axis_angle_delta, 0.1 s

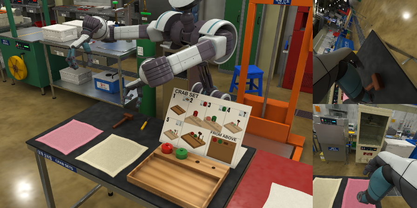R 669 -203 1198, 7 42 -91, 100 3 9, 58, tips 21 19 153, 30 97 155, 5 98 155. L 428 -134 915, 43 23 -87, -46 89 1, 53, tips 22 -8 153, 21 -108 154, 8 -54 93. Base. Camera 1249 1218 1695, -54 -71 -45, -80 61 -1

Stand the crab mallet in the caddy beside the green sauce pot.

right position: 0.0 0.1 -0.1; rotation: -0.32 0.94 0.14 0.1; gripper: 5.8; thumb: 0.0 0.0 0.0; index: 0.0 0.0 0.0; middle: 0.0 0.1 0.0
left position: 0.1 0.0 -2.2; rotation: -0.01 0.00 -1.00 6.0; gripper: 5.2; thumb: 0.0 0.0 0.0; index: 0.0 0.0 0.0; middle: 0.0 0.0 0.0
base: 0.0 0.0 0.0
